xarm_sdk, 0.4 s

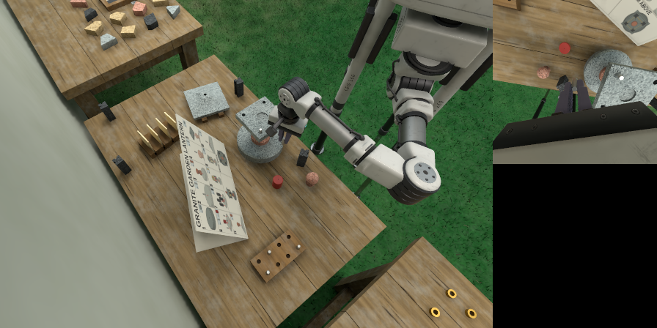R 479 -300 244, 0 0 -100, -9 -100 0, 11. Base. Camera 1000 -212 1042, -42 -18 -89, -40 92 0
arm.set_servo_cartesian([479.1, -299.9, 243.9, -179.7, -0.2, -5.1])
arm.set_gripper_position(82)
base.move(0.0, 0.0, 0.0)

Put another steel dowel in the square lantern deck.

arm.set_servo_cartesian([387.7, -334.8, 270.0, -180.0, 0.2, -5.1])
arm.set_gripper_position(0)
base.move(-0.1, -0.2, 0.0)
